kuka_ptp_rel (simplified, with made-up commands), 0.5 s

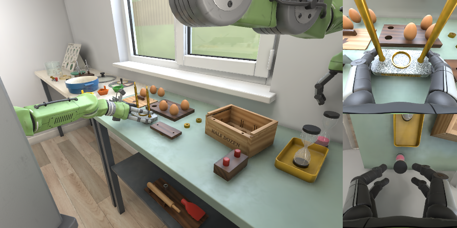R joints 52 43 28 26 139 120 26, 448 -663 164, -1 0 -100, 48 88 0, 54, tips 18 -35 147, 18 34 147, -18 35 147, -18 -35 146. L joints -9 -11 -2 93 61 -31 38, 533 38 30, 77 -47 -42, -52 -85 0, 102, tips 18 64 149, 18 -55 151, -18 -72 147, -18 80 143. Torso joints 826. Base. Camera -190 -322 390, 87 25 -43, 26 -96 -4

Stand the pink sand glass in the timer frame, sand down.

R: PTP_REL {A1 -0.04, A2 0.46, A3 -0.91, A4 -0.12, A5 0.47, A6 -0.84, A7 0.52}
R: GRIP(53.5)
L: PTP_REL {A1 -0.04, A2 0.06, A3 0.00, A4 -0.07, A5 -0.09, A6 0.03, A7 0.08}
L: GRIP(87.3)
L: SET_index({index_x 0.0, index_y 1.0, index_z 0.0})
